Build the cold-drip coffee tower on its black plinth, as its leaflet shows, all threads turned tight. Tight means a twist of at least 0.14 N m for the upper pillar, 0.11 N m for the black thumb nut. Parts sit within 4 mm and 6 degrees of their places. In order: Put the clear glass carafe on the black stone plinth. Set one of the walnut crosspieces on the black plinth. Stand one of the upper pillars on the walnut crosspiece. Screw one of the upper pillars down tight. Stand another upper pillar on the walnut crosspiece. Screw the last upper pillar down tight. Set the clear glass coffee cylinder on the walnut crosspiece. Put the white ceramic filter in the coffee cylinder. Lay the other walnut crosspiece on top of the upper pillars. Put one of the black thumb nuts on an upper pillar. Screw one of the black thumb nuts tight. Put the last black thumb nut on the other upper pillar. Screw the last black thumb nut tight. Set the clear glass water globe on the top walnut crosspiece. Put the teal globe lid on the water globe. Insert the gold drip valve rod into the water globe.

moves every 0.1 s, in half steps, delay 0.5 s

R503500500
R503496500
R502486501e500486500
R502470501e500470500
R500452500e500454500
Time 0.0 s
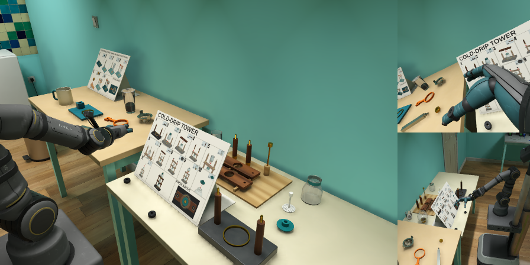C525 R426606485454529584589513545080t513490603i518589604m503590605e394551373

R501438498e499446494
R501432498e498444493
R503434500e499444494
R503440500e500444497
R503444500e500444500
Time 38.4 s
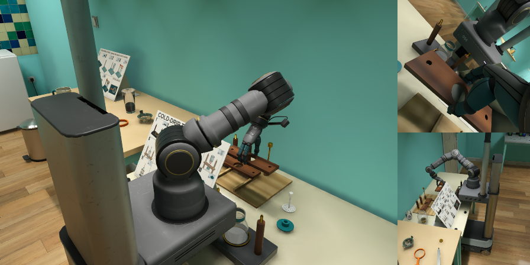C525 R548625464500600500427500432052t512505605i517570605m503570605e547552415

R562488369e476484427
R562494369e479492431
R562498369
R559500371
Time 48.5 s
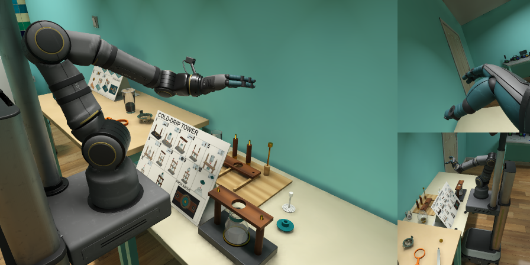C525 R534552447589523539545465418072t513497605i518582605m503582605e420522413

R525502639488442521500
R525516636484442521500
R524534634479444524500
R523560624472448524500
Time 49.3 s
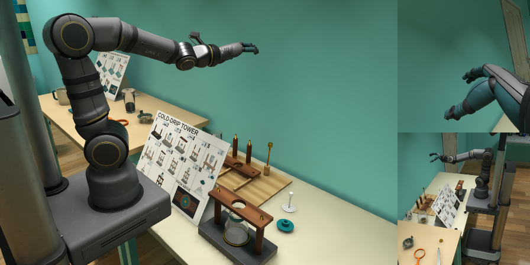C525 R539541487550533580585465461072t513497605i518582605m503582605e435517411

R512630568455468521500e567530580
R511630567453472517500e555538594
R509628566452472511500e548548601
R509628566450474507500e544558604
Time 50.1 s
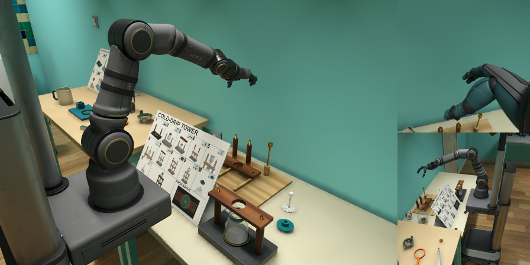C525 R543577517497575566598489518072t513497605i518582605m503582605e464521426

R504608555455486485500
R502600547461488483500
R502596540463490483500
R500590529469492485500
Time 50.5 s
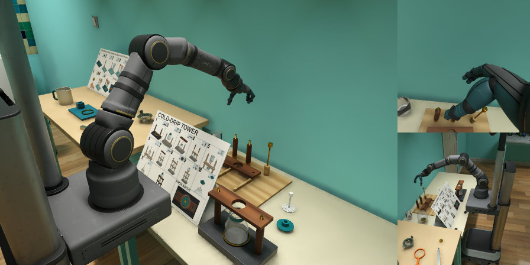C525 R544599527488591540594498534072t513497605i518582605m503582605e471532443

R501580517476494486500
R501556510484496492500
R501530503
R502510501497498498500
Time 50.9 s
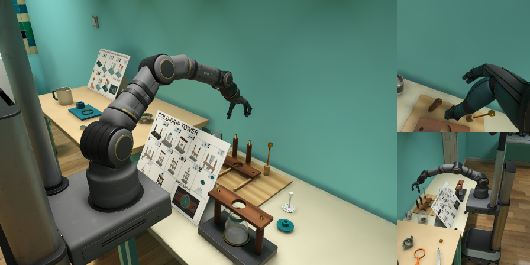C525 R544617535493599515591500542072t513497605i518582605m503582605e473548458

R501502498
hold
hold
R500520500t500504500i500497500m500496500
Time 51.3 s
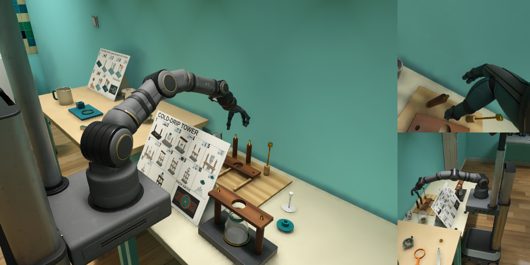C525 R545630538499600501589500545072t513497605i518582605m503582605e474561465

R500542500t500509500i500491500m500490500
R499556502t500512500i500489500m500487500
R500554500t500511500i500489500m500489500
R500550500t500504500i500498500m500499500
R501548498t501512499i500493500m500496500
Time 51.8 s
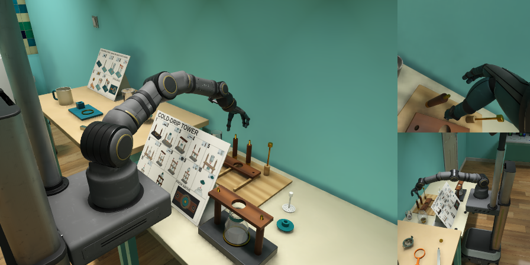C525 R545630538500600500589500546072t513497605i518582605m503582605e474563466

R501546498t500502500i500497500m500498500
R501542498t500507499i500494499m500496499
R501528498t500497500i500500499m500499500
Ri500501500
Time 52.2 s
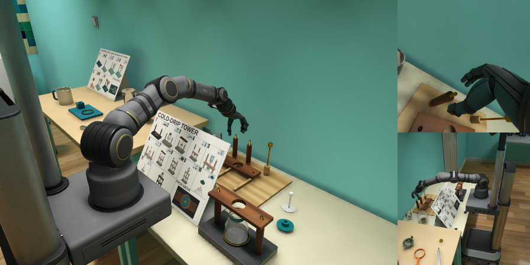C525 R544638539500600500589500546049t513508605i518571606m503570605e474567467

R500504500
hold
hold
hold
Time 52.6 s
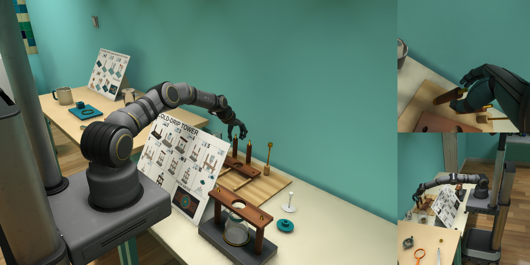C525 R544645539500600500589500546039t513514604i518565605m503567605e475572467

R501498498t500505500i500495500m500495500
hold
Rt500505500i500495500m500495500
Rt500504500i500495500m500495500
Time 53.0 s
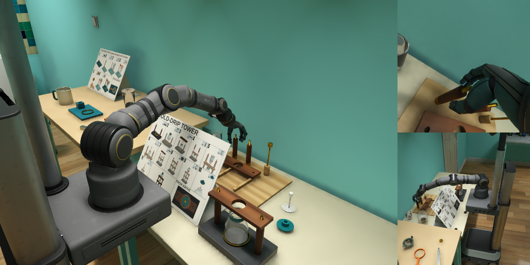C525 R544648539500600500589500545042t513512604i518567605m503566605e475573468

Rt500504500i500495500m500495500
Rt500504500i500495500m500495500
Rt499504500i500495500m500495500
Rt499504500i500495500m500495500
Rt500504500i500495500m500495500
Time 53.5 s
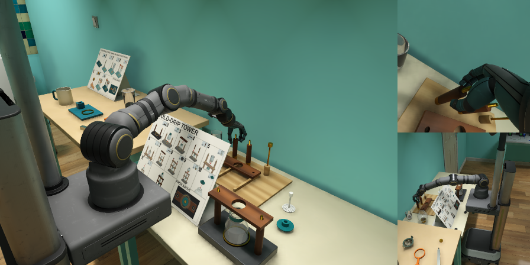C525 R544648539500600500589500546033t513516604i518562605m503562605e475573468

Rt500504500i500494500m500495500
Rt500499500i500499500m500495500
Ri500500499m500495500
Rt501506499i500495499m500500499
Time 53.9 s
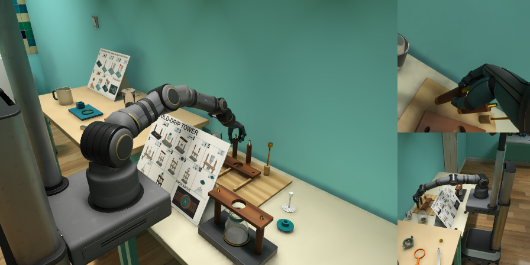C525 R544648539500600500589500546024t513520604i518557605m503557605e475573468

Rt501512497i500492498m500500499
Rt501515497i500491498m500499499
Rt501513497i499491497
R501488498i499490497m500497499
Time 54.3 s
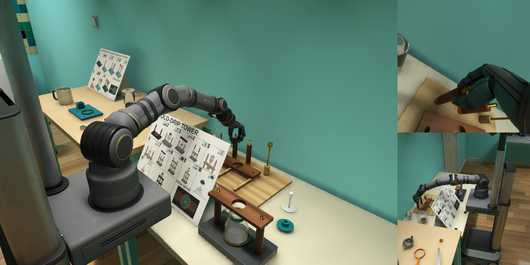C525 R544647539500600500589500546017t512522605i518553606m503551605e475573468

R501470498
R500454500
R498448499
R499456497t502513496i499489496
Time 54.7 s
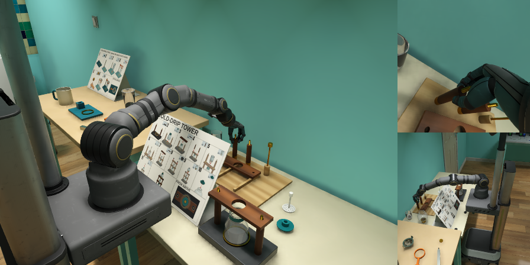C525 R544648539500600500589500546015t512523604i518552606m503550605e475573468

Rt502514496i499488496
Rt503516495i499487495m501496498
hold
hold
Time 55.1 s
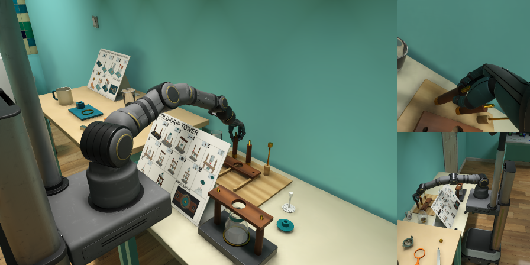C525 R545644539500600500589500546014t512523605i518552606m503549605e475571467

R503476478500494500500m500497499
R502454453500488500500
R502426425502482501500
R500412406502476501500
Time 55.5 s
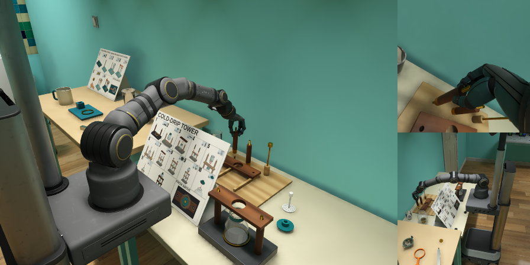C525 R544639538500600500589500545014t512524605i518552606m503549605e474567467

R499404396500474500500
R499400393500472500500
R498398391500470500500
R501398390500470500500
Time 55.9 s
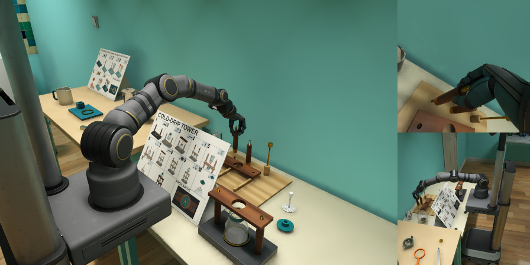C525 R545636536500600500588500548014t512524604i519552606m504549605e474563466

R503404384499470502500
R501414379499470502500
R503432370499470502500
R503448362500470500500
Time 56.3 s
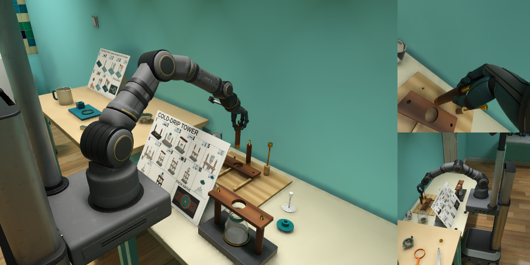C525 R545622520500600501581499559014t512524604i519552606m503549605e474542453

R503466358500470500500
R504480354501470503500
R502492352501472503500
R503498351501472503500
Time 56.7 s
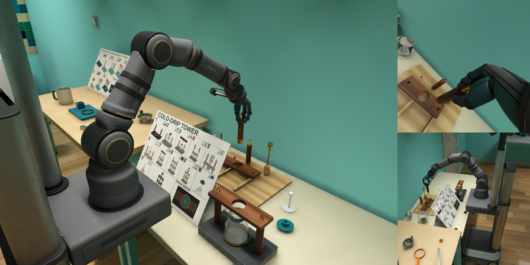C525 R545606502500600501570499572014t512524604i519552606m503549605e474528434

R502498352502472501500
R504498354502472501500
R504498354502472501500
R504500354500472500500
